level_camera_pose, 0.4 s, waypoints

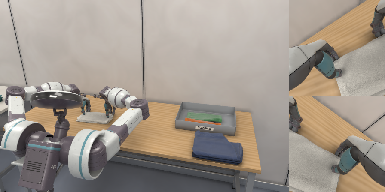R -311 973 1877, -7 99 -12, 28 14 95, 45, tips 22 25 153, 30 90 154, 6 92 154. L -524 973 1938, 2 99 -13, -28 -12 -95, 46, tips 22 -24 153, 30 -90 154, 6 -92 154. Base. Camera 1799, -1 40 92, 100 2 0
R422743719493599488528514595045t500500500i500500500m500500500 L369743734502599487472488405046t500500500i500500500m500500500 B500500500

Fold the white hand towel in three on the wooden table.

R422743718492599486528516595034t500505500i500493500m500492500 L369743733502599485472486405036t499495500i500506500m500507500
